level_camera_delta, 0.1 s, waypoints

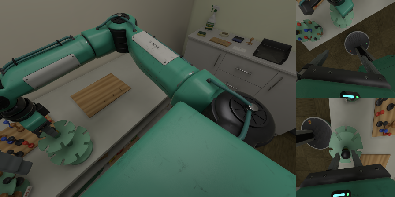R -367 425 192, 0 100 0, -85 0 53, 39. L -286 251 32, 0 100 0, 99 0 14, 110. Base. Camera 681, 0 78 63, 100 0 0

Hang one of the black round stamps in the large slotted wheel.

R500501500500500500488 L500500501500499500500 B500500500
